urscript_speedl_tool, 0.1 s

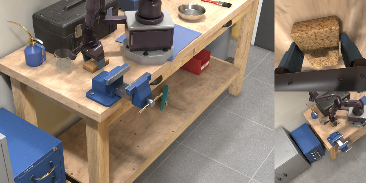R -165 1112 1735, 11 98 13, -77 0 64, 72. Camera 1138, 1 59 81, 100 -2 0

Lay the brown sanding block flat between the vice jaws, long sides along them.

speedl(in_tool([-0.002, 0.000, 0.016, 0.00, 0.00, 0.00]), a=5)
rq_move(64)
